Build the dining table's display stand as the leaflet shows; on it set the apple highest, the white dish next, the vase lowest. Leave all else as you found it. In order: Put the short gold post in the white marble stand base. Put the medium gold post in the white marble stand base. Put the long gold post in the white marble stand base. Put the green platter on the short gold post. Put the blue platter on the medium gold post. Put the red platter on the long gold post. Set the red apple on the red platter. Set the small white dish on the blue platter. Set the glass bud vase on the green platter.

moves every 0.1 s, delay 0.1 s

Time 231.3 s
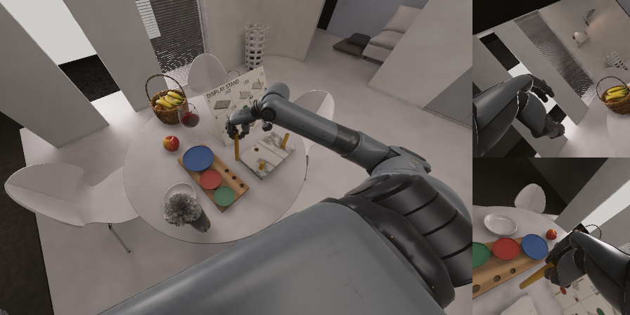C556 R507622361493600501403493525010t516535622i525561625m506562624r487556621e601584299 L360555324483579558514561422060t517491624i527415625m506415625r484415621e391598221 E476555

R539504531500493500500
R537505530501493500500
R532506526500494500500
R526505521500496500500
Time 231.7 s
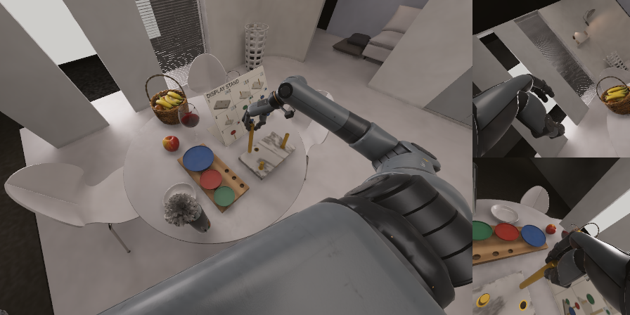C556 R524624374492600500401492515010t516535622i525561625m506562624r487556621e601583301 L360555324483579558514561422060t517491624i527415625m506415625r484415621e391598221 E476555

R518503514500497500500
R510502507
R504500503t507526489m500488495
hold
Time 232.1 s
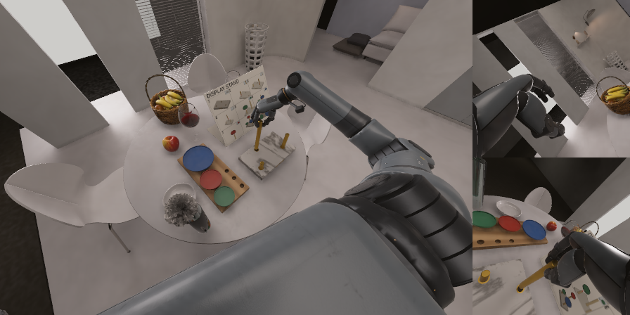C556 R530626379491600500401492511010t516535622i525561625m506562624r487556621e600583302 L360555324483579558514560422060t517491624i527415625m506415625r484415621e391598221 E476555

hold
hold
hold
hold
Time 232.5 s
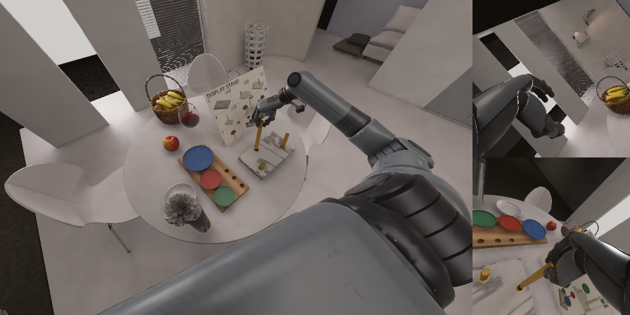C556 R530626379492600500401492511010t518534623i525561625m506561624r487556621e600582302 L360555324483579558514560422060t517491624i527415625m506415625r484415621e391598221 E476555

hold
R501501499t503527488m500490495
R502502499
R502504499
